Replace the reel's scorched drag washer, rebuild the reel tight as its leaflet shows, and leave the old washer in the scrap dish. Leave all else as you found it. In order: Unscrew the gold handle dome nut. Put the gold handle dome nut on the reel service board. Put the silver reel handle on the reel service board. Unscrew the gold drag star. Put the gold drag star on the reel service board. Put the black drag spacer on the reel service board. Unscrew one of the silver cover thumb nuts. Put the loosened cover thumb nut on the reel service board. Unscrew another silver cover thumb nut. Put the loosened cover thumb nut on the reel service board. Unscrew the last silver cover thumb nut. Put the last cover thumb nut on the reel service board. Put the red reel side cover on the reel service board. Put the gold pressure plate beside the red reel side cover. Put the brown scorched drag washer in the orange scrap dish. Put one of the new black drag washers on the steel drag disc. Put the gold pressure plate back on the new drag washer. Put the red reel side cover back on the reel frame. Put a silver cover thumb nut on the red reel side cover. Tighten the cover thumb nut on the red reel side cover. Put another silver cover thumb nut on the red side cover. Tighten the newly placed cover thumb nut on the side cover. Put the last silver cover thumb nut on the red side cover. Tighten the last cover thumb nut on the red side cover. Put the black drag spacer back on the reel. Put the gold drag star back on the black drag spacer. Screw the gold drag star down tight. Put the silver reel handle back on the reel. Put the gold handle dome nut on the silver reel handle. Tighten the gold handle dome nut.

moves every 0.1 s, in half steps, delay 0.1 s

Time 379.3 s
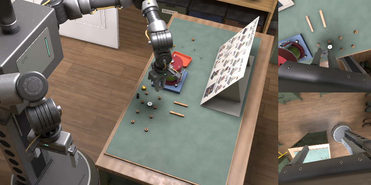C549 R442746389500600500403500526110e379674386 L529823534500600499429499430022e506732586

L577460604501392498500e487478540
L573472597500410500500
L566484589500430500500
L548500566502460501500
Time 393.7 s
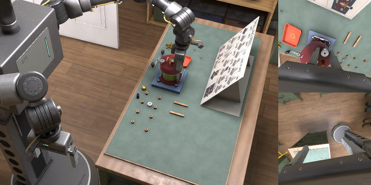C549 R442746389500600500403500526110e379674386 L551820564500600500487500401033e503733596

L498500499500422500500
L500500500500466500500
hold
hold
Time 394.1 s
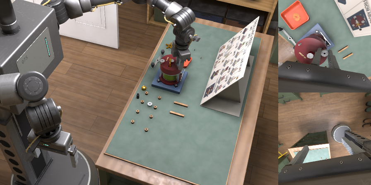C549 R442746389500600500403500526110e379674386 L551820564500600500533500406022e503734597

hold
L499500502500548500500
L499500502500596500500
L499500502500624500500e498474495
L500500500500626500500
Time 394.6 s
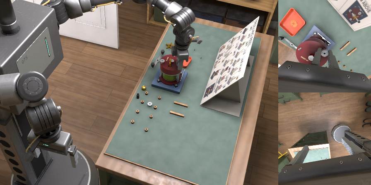C549 R442746389500600500403500526110e379674386 L551820564500600500503500400022e503734597

L500500500500626500500
L499500502500626500500
L499500502500626500500
L499500502500626500500e500492496
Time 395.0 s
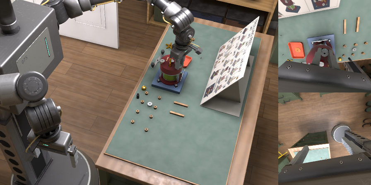C549 R442746389500600500403500526110e379674386 L551820564500600500419500442022e503728595

L499500502500626500500e500500500
L499500502500626500500e499502502
L499500502500626500500
L499500502501626498500e502504501
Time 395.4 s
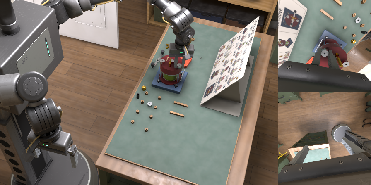C549 R442746389500600500403500526110e379674386 L551820564500600500401500513022e503728595

L499500502501628498500
L499500502500628500500e501506503
L499500502500626500500
L499500502500626500500e499502502
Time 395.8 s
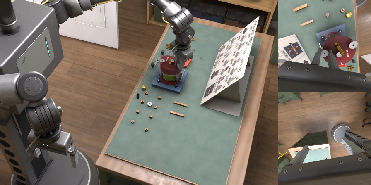C549 R442746389500600500403500526110e379674385 L551820564500600500456500590022e503728595

L500500500500628500500e500502500
L500500500500628500500
L500500500500626500500e500500500
L499500502500626500500e500506504
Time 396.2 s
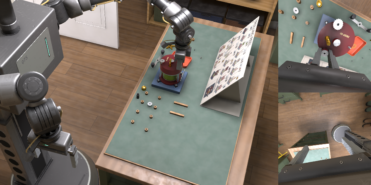C549 R442746389500600500403500526110e379674386 L551820564500600500530500595022e503728595

L499500502500626500500
L499500502500626500500e499500502
L500500500500626500500
L500500500500626500500e499502502
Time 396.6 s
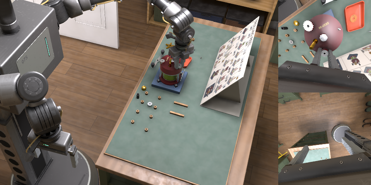C549 R442746389500600500403500526110e379674385 L551820564500600500596500529022e503728595

L500500500500628500500
L500500500500618500510
L500500500500580500500
hold
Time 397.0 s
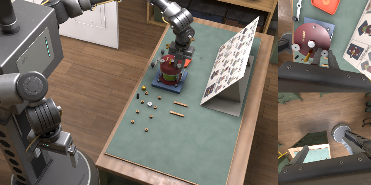C549 R442746389500600500403500526110e379674386 L551820564500600500590500457026e503727594

hold
L499500502500500500500
hold
hold
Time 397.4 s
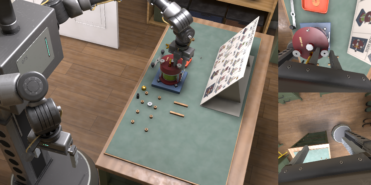C549 R442746389500600500403500526110e379674386 L551821564500600500583500444032e503726594

hold
L500498500500452500500
L500500500500404500500
L500500500500376500500
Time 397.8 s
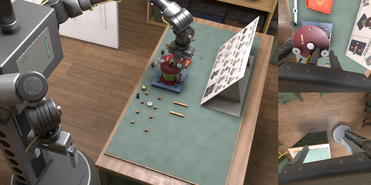C549 R442746389500600500403500526110e379674386 L551820564500600500596500471032e503728595

L500500500500374500500
L500500500500374500500
L500500500500374500500
L500500500500374500500e500510504
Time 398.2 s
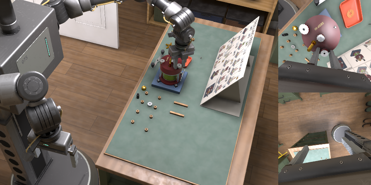C549 R442746389500600500403500526110e379674386 L551820564500600500589500545032e503731596

L500500500500376500500e500500500
L500500500500376500500e499492497
L499500497500374500500
L499498497500374500500e500500500
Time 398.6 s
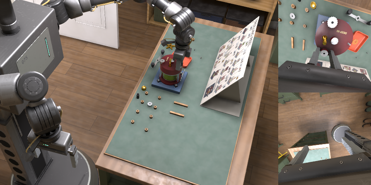C549 R442746389500600500403500526110e379674386 L552821564500600500524500597032e503732596

L500498500500372500500e500496500
L500500500500374500500
L500500500500374500500e499500502
L499500502500376500500
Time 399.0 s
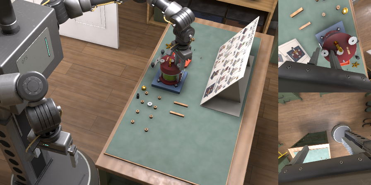C549 R442746389500600500403500526110e379674386 L551820564500600500441500580032e503733597

L500500500500376500500e500492496
L500500500500374500500
L500500500500372500500e500498500
L499500502500372500500
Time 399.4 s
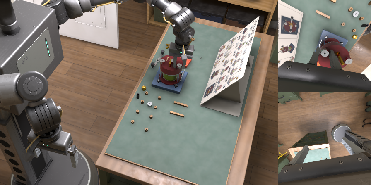C549 R442746389500600500403500526110e379674386 L552820564500600500400500508032e503733596

L498500499500374500500e500498500
L500500500500374500500e500500500
L500498500500376500500e500490496
L500500500499374502500
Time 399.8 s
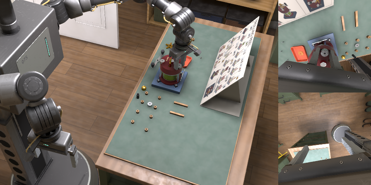C549 R442746389500600500403500526110e379674385 L552820564500600500438501422032e503733596

L498500499498374499500e500498500
L500500500498374499500
L499500502500382500481
L499500502500422500500
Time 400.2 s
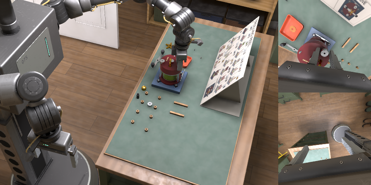C549 R442746389500600500403500526110e379674386 L552820564500600500509500400032e503733597

L500500500500466500500
L500500500
hold
hold
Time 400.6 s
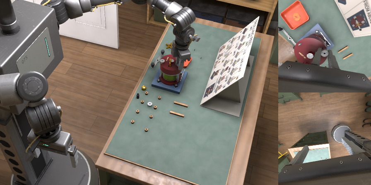C549 R442746389500600500403500526110e379674385 L551820564500600500533500406022e503735597

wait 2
L500500500500550500500e499486497
L500500500500598500500
L500500500500622500500
L500500500500626500500
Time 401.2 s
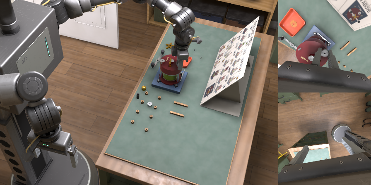C549 R442746389500600500403500526110e379674386 L551820564500600500502500400022e503733597

L500500500500626500500e499478493
L499500502500626500500
L499500502500626500500
L499500502500624500500e500492496
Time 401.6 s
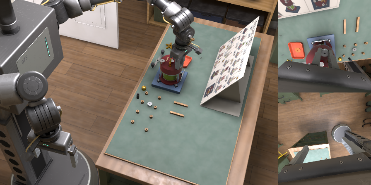C549 R442746389500600500403500526110e379674386 L551820564500600499418500442022e503728595

L499500502501626498500e500500500
L499500502501626498500e502506501
L499500502501626498500
L499500502501626498500e500498500
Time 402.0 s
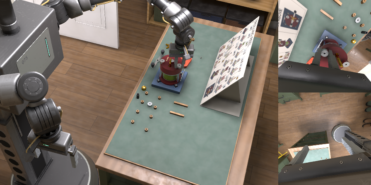C549 R442746389500600500403500526110e379674386 L551820564500600500401500514022e503728595

L500500500501626498500
L500500500500626500500e500504500
L502500501500624500500
L502500501500626500500e500502500
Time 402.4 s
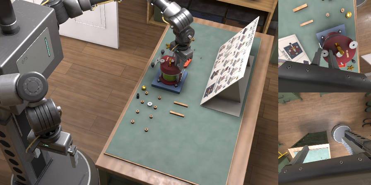C549 R442746389500600500403500526110e379674386 L551820564500600500456500590022e503728595

L502500501501626498500e500506504
L502500501500628500500
L500500500500626500500e499500502
L500500500500626500500e499500502
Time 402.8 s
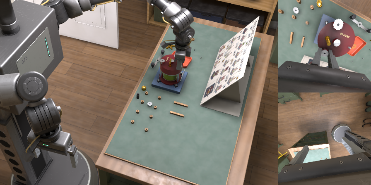C549 R442746389500600500403500526110e379674386 L551821564500600500529500596022e503728595

L500500500500626500500
L500500500500626500500e500500500
L500500500500626500500
L500500500500626500500e499508506
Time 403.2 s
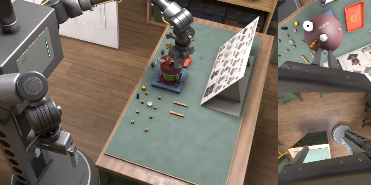C549 R442746389500600500403500526110e379674386 L551821564500600500592500539022e503728595

L500500500500626500500
L500500500500618500511
L500500500500578500500
hold
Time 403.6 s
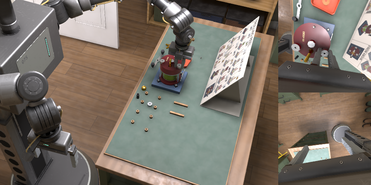C549 R442745389500600500403500526110e379674386 L551821564500600500590500457022e503728594

hold
hold
hold
L500500500500454500500
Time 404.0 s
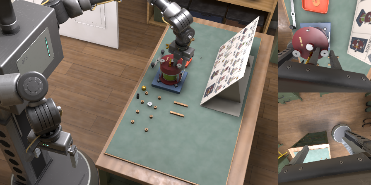C549 R442746389500600500403500526110e379674386 L552821564500600500583500444033e503727594

L500500500500406500500
L499500502500380500500
L500500500500376500500
L500500500500376500500
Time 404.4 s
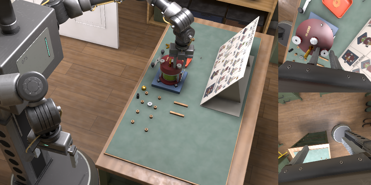C549 R442746389500600500403500526110e379674386 L551821564500600500600500502033e503730595

L500500500500376500500
L498500499500376500500e498500504
L498500499500378500500
L500498500500378500500e498496504
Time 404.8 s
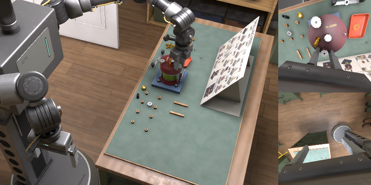C549 R442746389500600500403500526110e379674386 L551821564500600500564500577033e503733596

L499500502500378500500
L500500500500378500500e500498500
L500500500500378500500e499498502
L501498498500376500500e500490496
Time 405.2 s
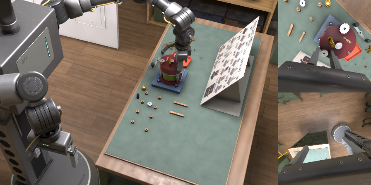C549 R442746389500600500403500526110e379674386 L552821564500600500476500597033e503733597

L498500499500376500500
L498500499500378500500e500500500
L499500502500378500500
L500500500500376500500e500500500
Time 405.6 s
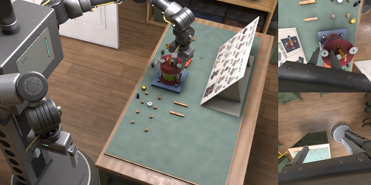C549 R442746389500600500403500526110e379674386 L551821564500600500417500555033e503733597

L500500500500376500500e499492497
L500498500500376500500
L500498500500378500500e500500500
L499500502500376500500e501498498
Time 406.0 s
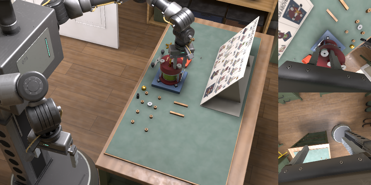C549 R442746389500600500403500526110e379674386 L551820564500600500407500464033e503733597

L500500500500378500500e500498500
L500500500497378501500e499500502
L500500500498384499480
L500500500500424500500
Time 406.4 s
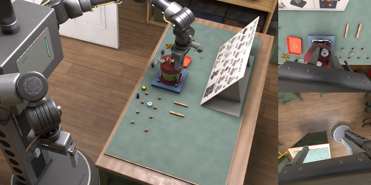C549 R442746389500600500403500526110e379674386 L552821564500600500455500411033e503733596

Le500500500
L499500502500494500500
hold
hold
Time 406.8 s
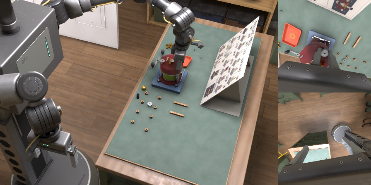C549 R442746389500600500404500526110e379674386 L551821564500600500478500403022e503733597

hold
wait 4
L499500502500548500500
L499500502500594500500
L499500502500620500500e499476493
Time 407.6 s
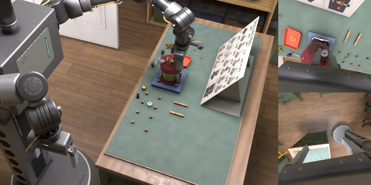C549 R442746389500600500403500526110e379674386 L551821564500600500459500409022e503733597

L499500502500624500500
L498500504500626500500
L498500504502624501500e499492497
L498500504502624501500
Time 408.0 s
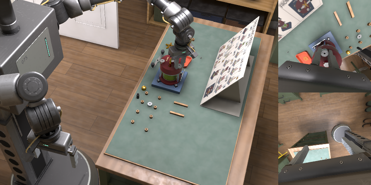C549 R442746389500600500403500526110e379674385 L551821564500600499402500480022e503728595

L500500504501624498500e501500498
L501500503501626498500e500502500
L501500503501624498500
L501500503501624498500e500500500
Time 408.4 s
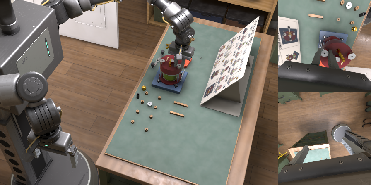C549 R442746389500600500403500526110e379674386 L551821564500600500415500552022e503728595

L501500503501624498500e500504504
L501500503500624500500
L501500503500618500500e499500502
L499500502500598500500
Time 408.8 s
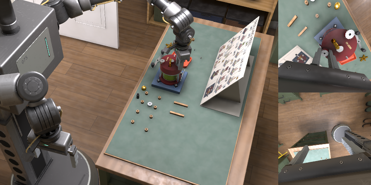C549 R442746389500600500404500526110e379674386 L552821564500600500483500599022e503728595

L498500504500572500500
L498500504500548500500
L499500502500486500500
hold
